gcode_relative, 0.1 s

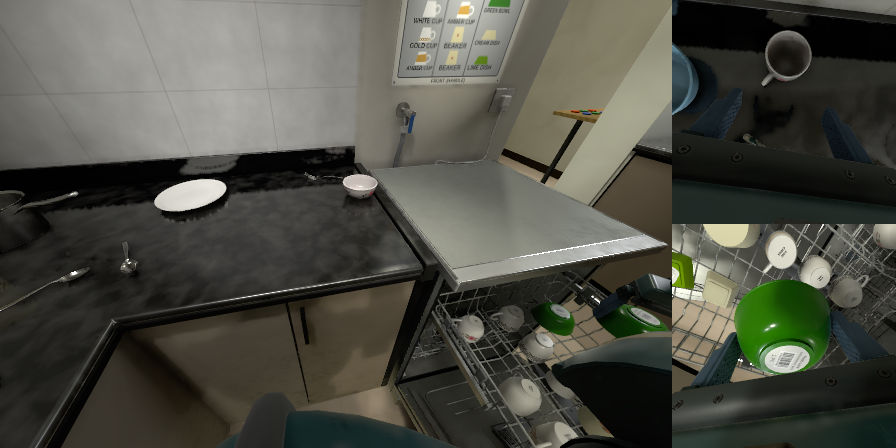R 201 -683 775, 9 -3 -100, 75 66 5, 98. L 334 776 978, 10 45 -89, 98 -20 1, 89. Base. Head -14 37. Camera 113 -21 1226, 78 -19 -60, -24 -97 0

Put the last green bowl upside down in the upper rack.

T1 G91 G1 X0.4 Y-16.5 Z-18.7 A-2.0 B-0.4 C0.3 S95.8
T2 G91 G1 X-0.3 Y12.3 Z-6.0 A0.1 B0.2 C0.5 S89.4
